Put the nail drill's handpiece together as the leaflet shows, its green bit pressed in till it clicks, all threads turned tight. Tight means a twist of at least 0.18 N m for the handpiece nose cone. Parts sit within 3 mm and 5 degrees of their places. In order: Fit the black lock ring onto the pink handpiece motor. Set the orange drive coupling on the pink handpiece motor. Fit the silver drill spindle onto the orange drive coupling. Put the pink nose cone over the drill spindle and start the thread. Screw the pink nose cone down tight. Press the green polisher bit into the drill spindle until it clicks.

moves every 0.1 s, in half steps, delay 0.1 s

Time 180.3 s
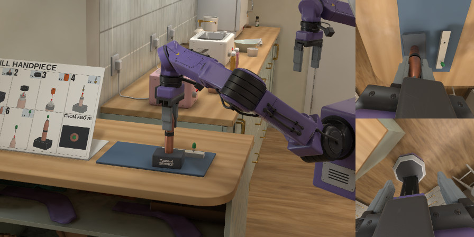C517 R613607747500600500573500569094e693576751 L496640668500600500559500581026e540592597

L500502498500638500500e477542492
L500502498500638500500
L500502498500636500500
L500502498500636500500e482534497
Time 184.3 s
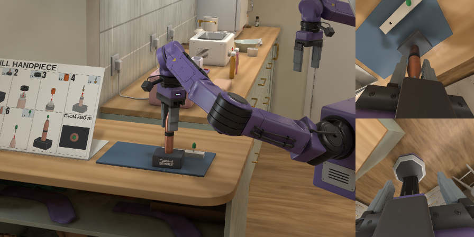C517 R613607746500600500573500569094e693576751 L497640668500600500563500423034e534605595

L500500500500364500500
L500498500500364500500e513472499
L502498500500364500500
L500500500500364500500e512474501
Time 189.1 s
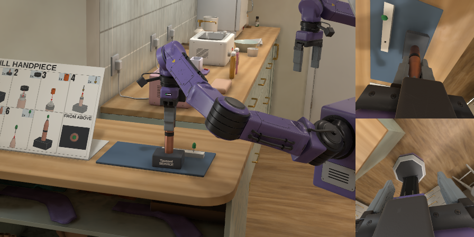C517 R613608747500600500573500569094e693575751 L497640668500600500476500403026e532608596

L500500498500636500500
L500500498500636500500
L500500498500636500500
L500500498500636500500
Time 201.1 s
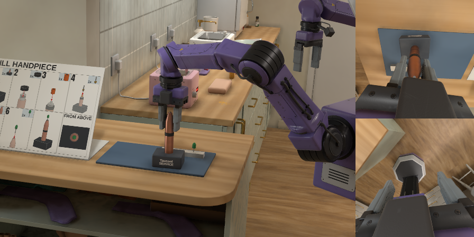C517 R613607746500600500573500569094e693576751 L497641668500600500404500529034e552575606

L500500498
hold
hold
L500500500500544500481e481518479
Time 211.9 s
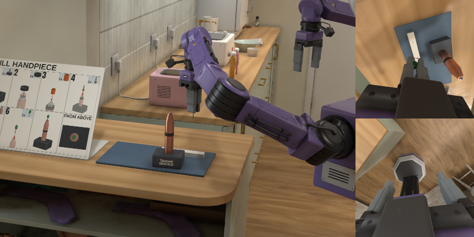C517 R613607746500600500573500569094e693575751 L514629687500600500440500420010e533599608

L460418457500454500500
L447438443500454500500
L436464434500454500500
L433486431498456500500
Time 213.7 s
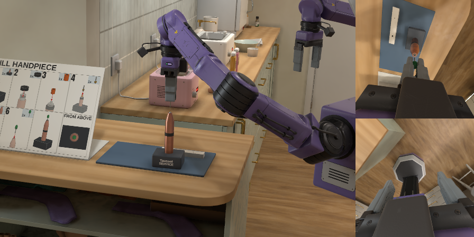C517 R613607746500600500573500569094e693575751 L497618668500600500485500401010e537594601

L502512500
L502512500
L500512500
L500514500
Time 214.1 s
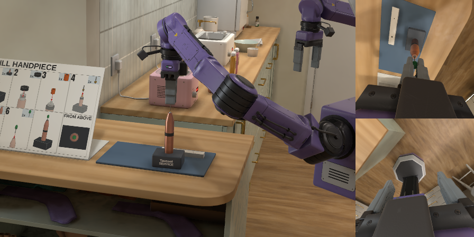C517 R613607746500600500573500569094e693575751 L497620668500600500485500401010e536595601

L500514500
L500510500
L500506500
hold
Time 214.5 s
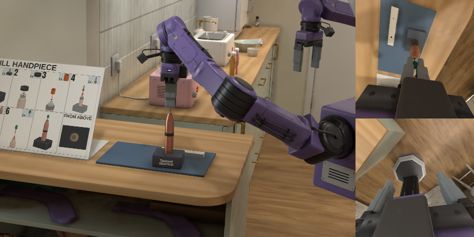C517 R613607746500600500573500569094e693575751 L497623668500600500485500401010e536596600

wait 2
L500504500
L500508500
L500512500
L500512500
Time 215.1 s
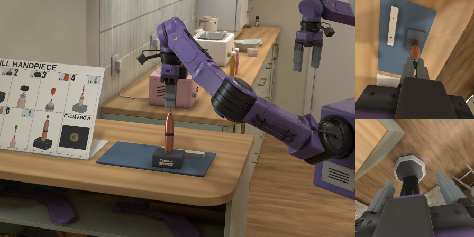C517 R613607746500600500573500569094e693575751 L497624668500600500485500401010e536597599

L500514500
L500518500
hold
hold
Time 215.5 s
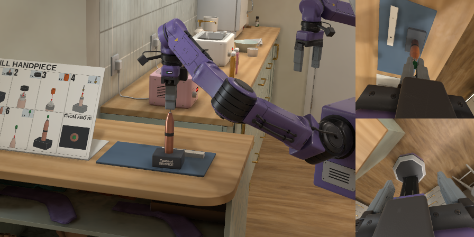C517 R613607746500600500573500569094e693575751 L497624668499600500485500401010e535598599

hold
L500508500
L500502500499500498525
hold
L500500500
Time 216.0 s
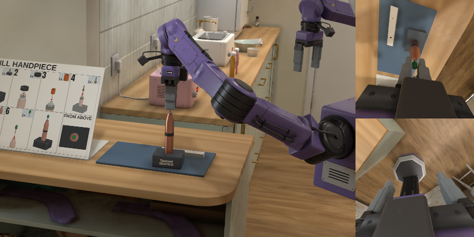C517 R613608746500600500573500569094e693575751 L497625668500600500485500401031e535597599

hold
L500492500
L500472500
L499446496500500500535
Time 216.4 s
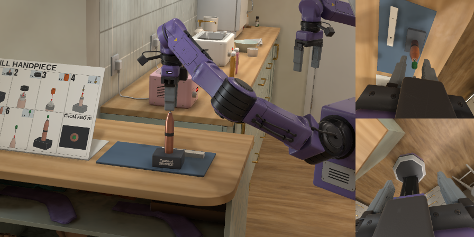C517 R613607746500600500573500569094e693575751 L497624668500600500485500401035e536597599

L502420476
L503410449
L504424420
L503450402
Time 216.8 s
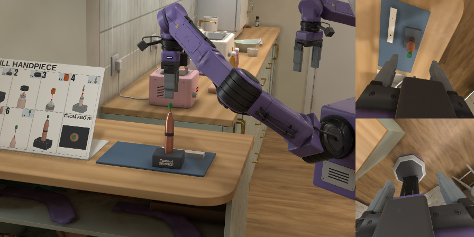C517 R613607747500600500573500569094e693575751 L497609661500600500485500401070e540590599

L501474407
L500488426
L500494459
L501498482
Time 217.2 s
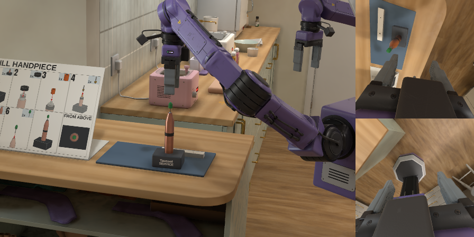C517 R613607746500600500573500569094e693575751 L497606648500600500485500401070e543590591

hold
hold
hold
hold
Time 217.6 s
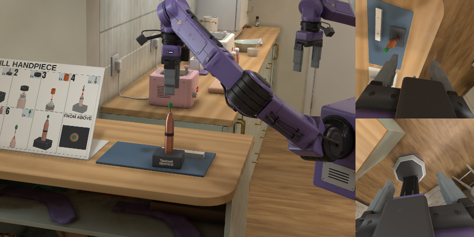C517 R613607746500600500573500569094e693575751 L497606647500600500485500401070e544590590

hold
hold
hold
hold
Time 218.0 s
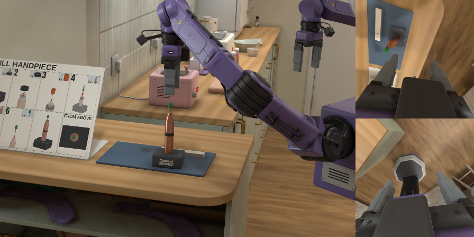C517 R613607746500600500573500569094e693575751 L497606647500600500485500401070e544590590

hold
hold
hold
hold
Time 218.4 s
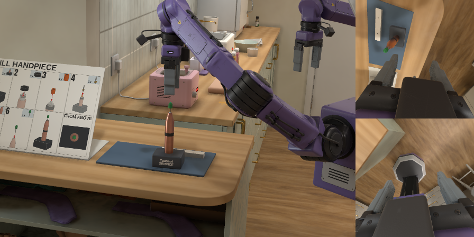C517 R613607746500600500573500569094e693575751 L497606647500600500485500401070e544590590

done
